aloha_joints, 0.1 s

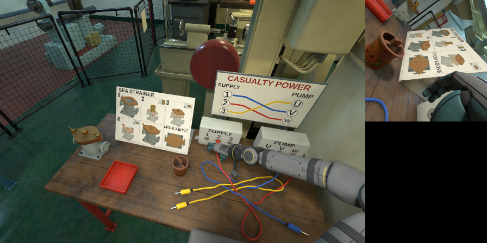R joints 55 57 66 120 -39 4 -45, 490 142 109, 28 14 -95, 41 88 25, 56, tips 12 5 104, 18 73 105, 3 74 105. Torso joints 578. Base. Camera 19 178 754, 70 17 -70, 24 -97 0
[0.960, 0.998, 1.154, 2.094, -0.674, 0.067, -0.786, 0.70, 0.012, 0.005, 0.104, 0.018, 0.073, 0.105, 0.003, 0.074, 0.105, 0.578, 0.000, 0.000, 0.000]

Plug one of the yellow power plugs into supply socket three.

[0.960, 0.995, 1.154, 2.097, -0.674, 0.065, -0.785, 0.69, 0.013, 0.004, 0.104, 0.018, 0.074, 0.105, 0.003, 0.074, 0.105, 0.578, -0.005, 0.003, 0.000]
